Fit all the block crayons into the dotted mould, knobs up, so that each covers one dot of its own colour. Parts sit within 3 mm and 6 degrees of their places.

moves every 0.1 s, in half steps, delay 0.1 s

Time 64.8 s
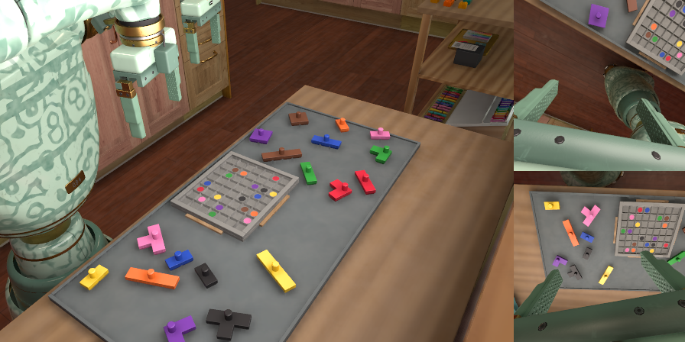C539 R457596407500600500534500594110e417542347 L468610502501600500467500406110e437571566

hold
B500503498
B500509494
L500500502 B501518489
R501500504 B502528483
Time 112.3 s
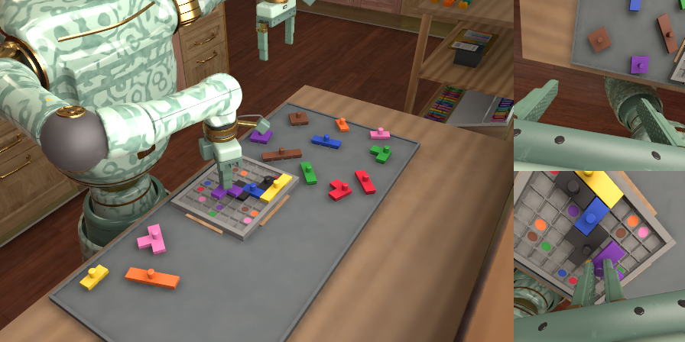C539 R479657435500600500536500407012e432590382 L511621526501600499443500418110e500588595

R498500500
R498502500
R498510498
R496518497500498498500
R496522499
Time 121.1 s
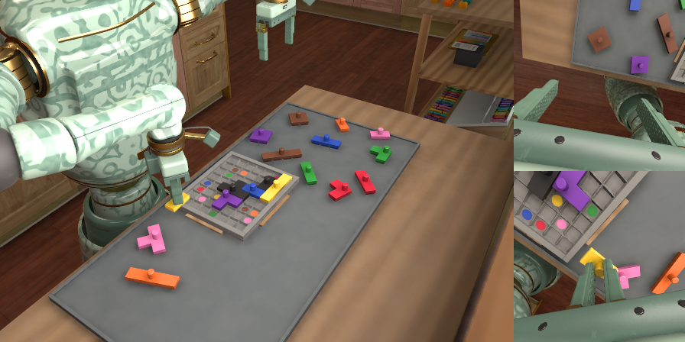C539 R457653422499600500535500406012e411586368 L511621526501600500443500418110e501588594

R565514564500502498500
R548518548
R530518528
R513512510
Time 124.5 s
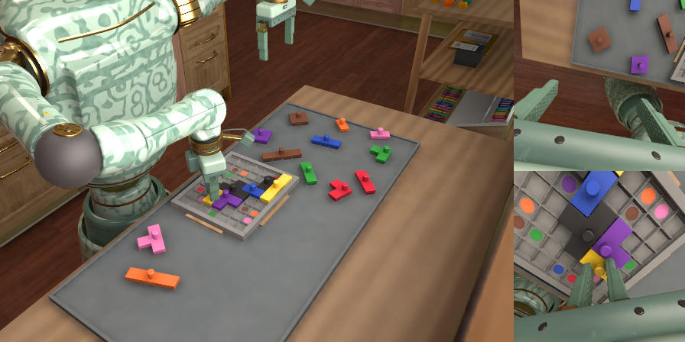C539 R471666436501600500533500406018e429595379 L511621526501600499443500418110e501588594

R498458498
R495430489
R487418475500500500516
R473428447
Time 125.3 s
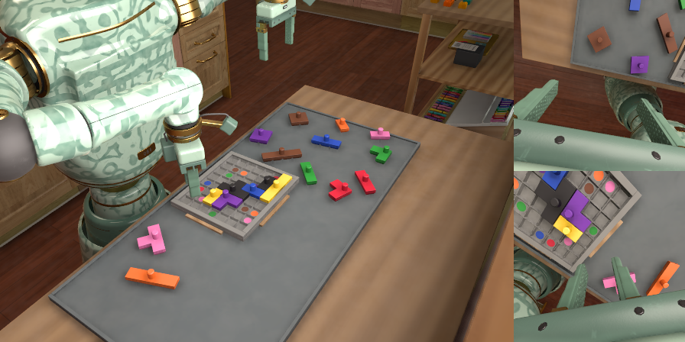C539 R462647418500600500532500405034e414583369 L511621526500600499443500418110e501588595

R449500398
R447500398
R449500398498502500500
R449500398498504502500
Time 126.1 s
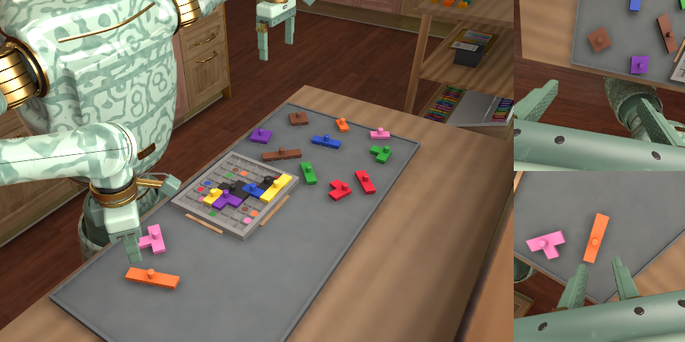C539 R442647378501600501529501404034e373584360 L511621526501600499443500418110e501588595

R486500472e484496502
hold
hold
hold
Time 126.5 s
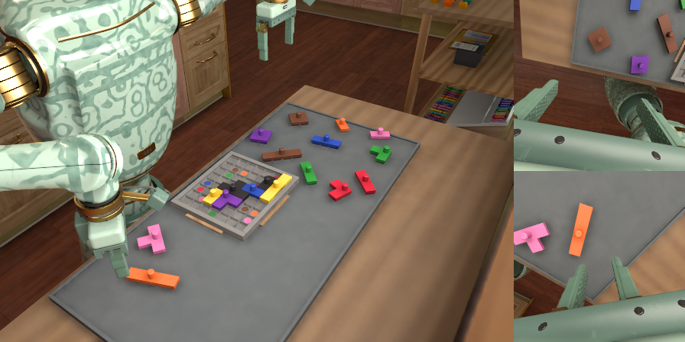C539 R439647372500600500528500404034e368584361 L511621526500600499443500418110e501588595

hold
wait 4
L500500500500502500500
L499502492500508500500
L497508480500520502500
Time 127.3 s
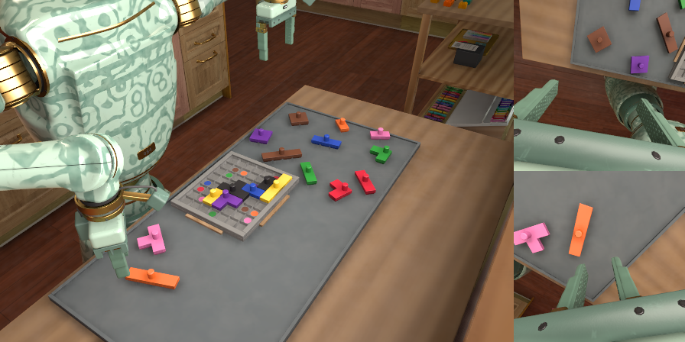C539 R439647372500600500528500404034e368583361 L511621526501600499442500419110e501588594

L494514467499534504500
L492520455497548504500e528488470
Re500496498 L491524445497560504500e533480461
L492528440496568502500e536474453
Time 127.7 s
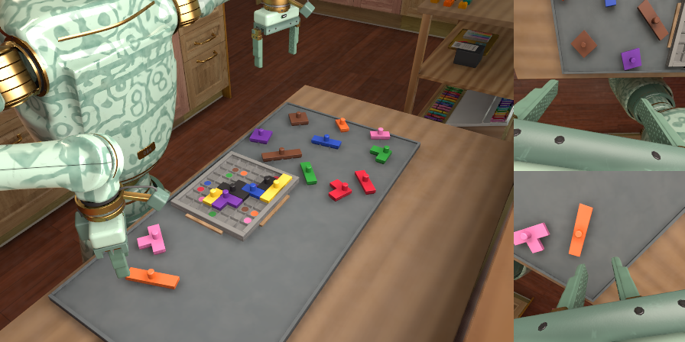C539 R439647372500600500528500404034e368583361 L510624518498600499422498438110e505587590

Re502504500 L492532438498574502500e538474449
Re500500500 L492532438498576500500e533468445
L491534445496574499500e526468450
L494532452496570497500e520468453
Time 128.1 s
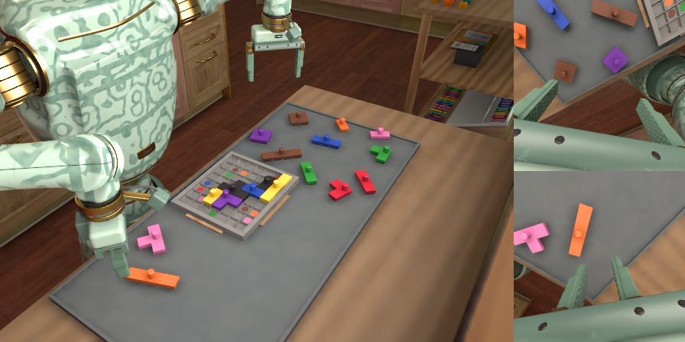C539 R439647372500600500528500404034e368583361 L508631505496600500401497485110e513581579

L497528460498562496500e517468458
L500522470499552496500e514476466
L499516480499538496500e509484473
L498510488498522498500e504492483
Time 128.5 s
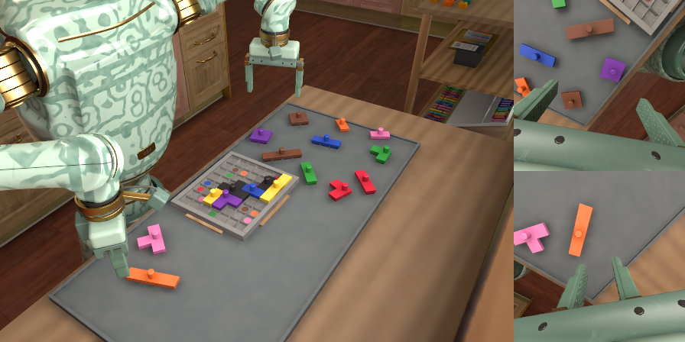C539 R439647372500600500528500404034e368583361 L508637498499600501404499527110e517575570

L499504496498510498500e499494496
L500500500
hold
hold
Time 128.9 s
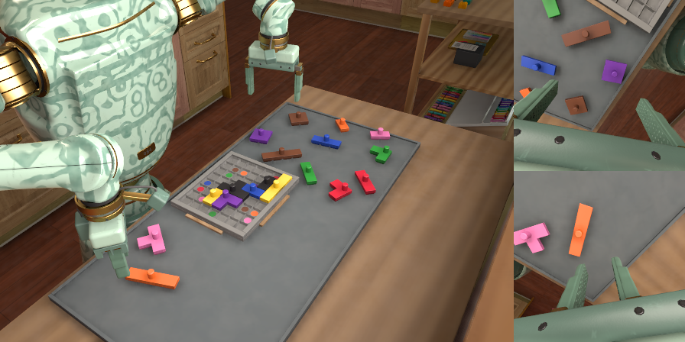C539 R439647372500600500528500404034e368583361 L508638497500600500406500534110e517574568

L494508503500500500496
L488518503
L482534504500500500496
L478546505
L475556507500500500496
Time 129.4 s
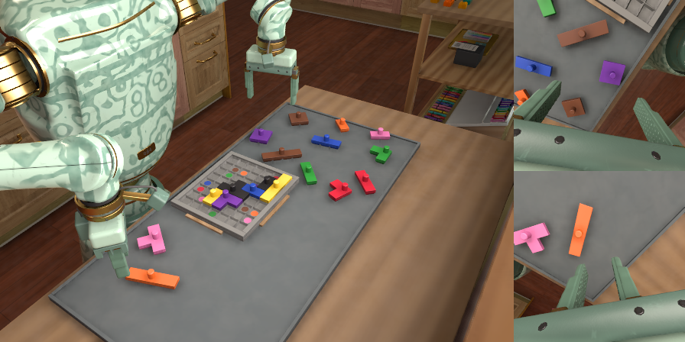C539 R439647372500600500528500404034e368583361 L506642497500600500406500534102e518575568

L475558507
L477556507500500500496
L480552505
L488540503500500500496
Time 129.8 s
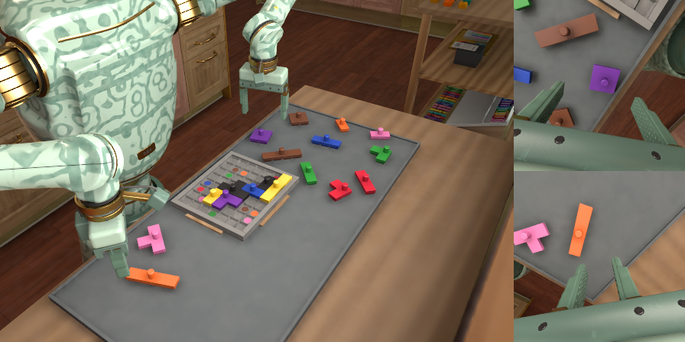C539 R439647372500600500528500404034e368583361 L501654498500600500406500534094e520581566

L494526503
L496512502498498500496
hold
L500500500500500500496
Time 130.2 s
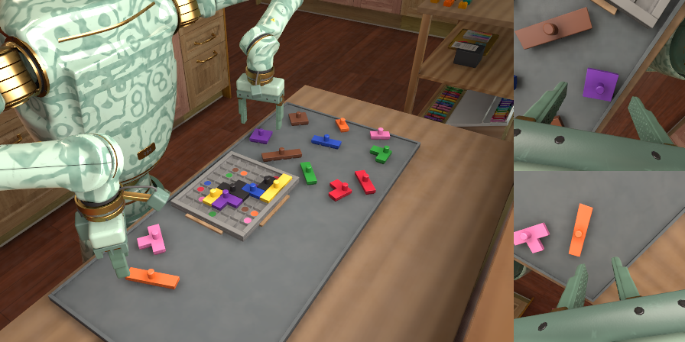C539 R439647372500600500528500404034e368583361 L500660499500600500406500534086e520584565

L500498500
L500498500500500500496
hold
L500500500500500500496
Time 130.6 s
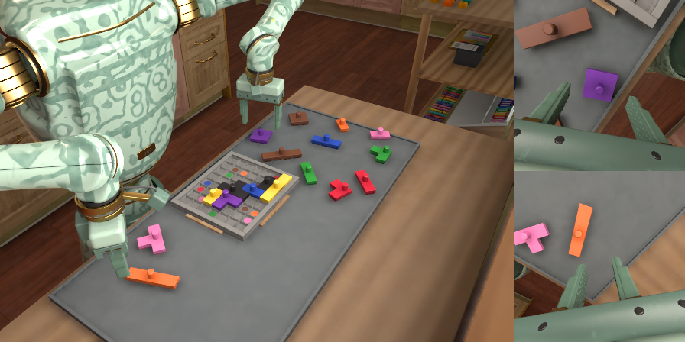C539 R439647372500600500528500404034e368583361 L500660499500600500406500534078e520584565

hold
L498500500500500500496
L498506502
L498518502500500500496
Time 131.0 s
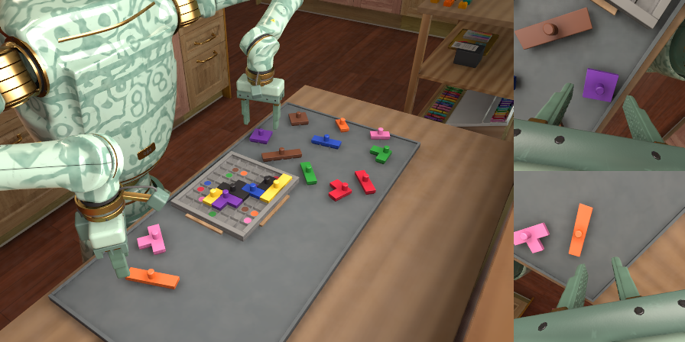C539 R439647372500600500528500404034e368583361 L500660499500600500406500534070e520584565

L498528500
L498534500500500500496
L500528500
L500518500500500500496
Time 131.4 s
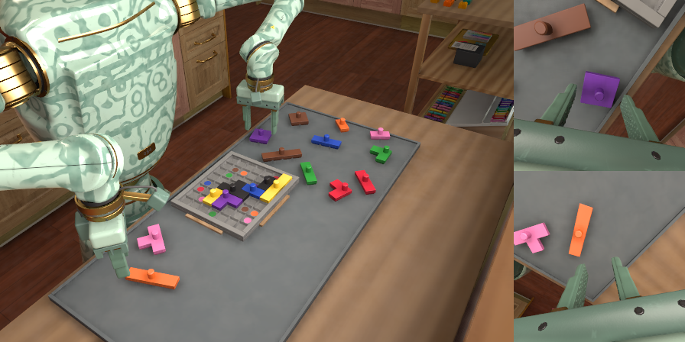C539 R439647372500600500528500404034e368583361 L499666499500600500406500534062e521587564

L498508500
L498504500500500500496
hold
L500500502500500500496
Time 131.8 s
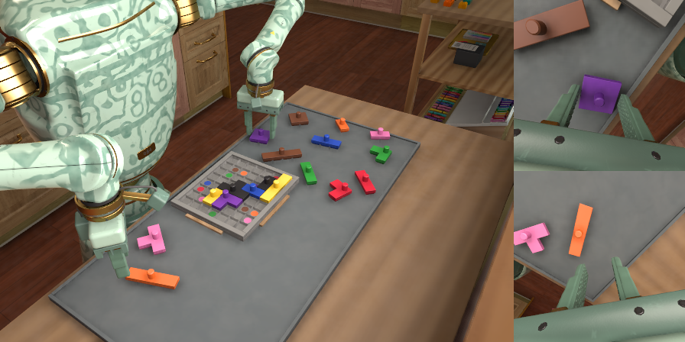C539 R439647372500600500528500404034e368583361 L499668499500600500406500534054e521589563

hold
L500498500500500500496
hold
hold
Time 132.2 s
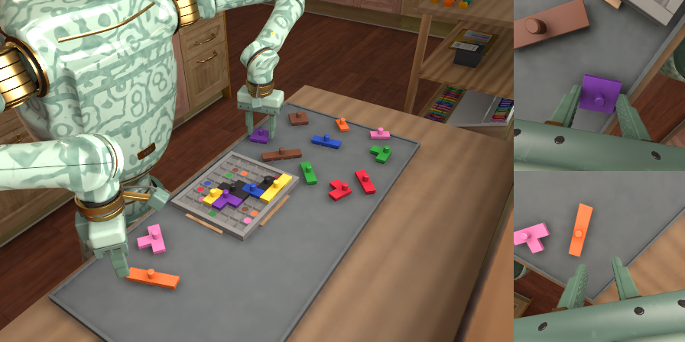C539 R439647372500600500528500404034e368583361 L499669499500600500406500534049e521589563

hold
L498498500500500500496
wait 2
L500500502
L500500502500500500510
L500500500500500500506
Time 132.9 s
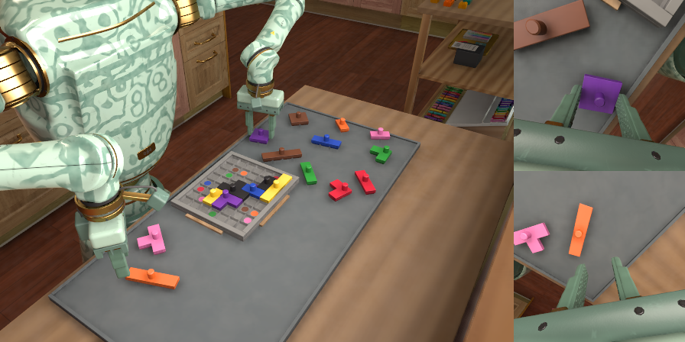C539 R439647372500600500528500404034e368583361 L499668499500600500406500534050e521589563

hold
hold
L498492502
L498480502
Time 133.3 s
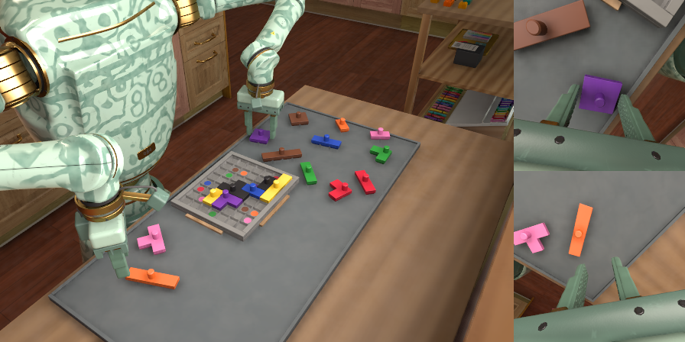C539 R439647372500600500528500404034e368583361 L499668499500600500406500534055e521589563

L500474500
L500474500
L500478500
L498486500
